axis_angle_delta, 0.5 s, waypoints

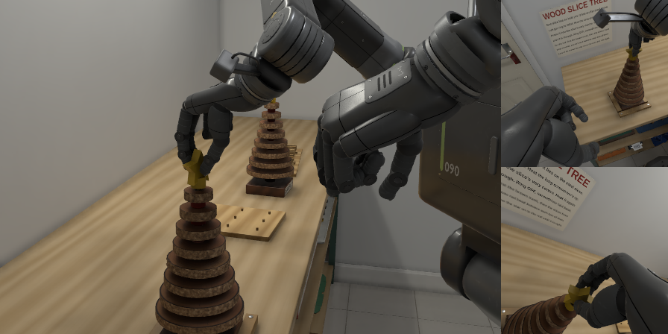R 475 -77 219, 14 -16 -98, 53 -82 21, 8, tips 15 36 124, 24 59 125, 5 60 125, -11 43 56, -22 42 50. L 388 224 272, -18 -36 -91, -89 45 0, 20, tips 15 -22 124, 15 -71 126, 7 -43 74, -10 -40 66, -22 -39 60. Base. Camera 637 672 432, -29 -92 -27, -95 30 1

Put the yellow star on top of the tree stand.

right position: 0.0 0.0 -0.3; rotation: -0.02 0.00 -1.00 24.6; gripper: 1.0; thumb: 0.0 -0.1 0.0; index: 0.0 0.1 0.0; middle: 0.0 0.1 0.0
left position: 0.1 0.0 0.0
base: 0.0 0.0 0.0
